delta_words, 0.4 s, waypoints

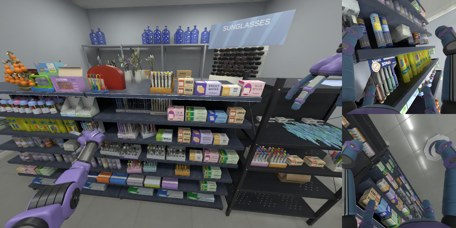R 586 158 423, 0 100 0, -99 0 -16, 195, tips 0 -110 179, 109 0 179, 0 109 179, -109 0 179. L -672 572 719, -74 46 50, -32 41 -85, 195, tips 0 110 179, 110 0 179, 0 -109 180, -110 0 179. Camera 1562, 0 43 90, 100 0 0

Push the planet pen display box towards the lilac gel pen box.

R right 0 L left 11 down 20 near 14 tipaway 2 cw 5 tipright 5 close 1t500500500i500500500m500499499r500500500
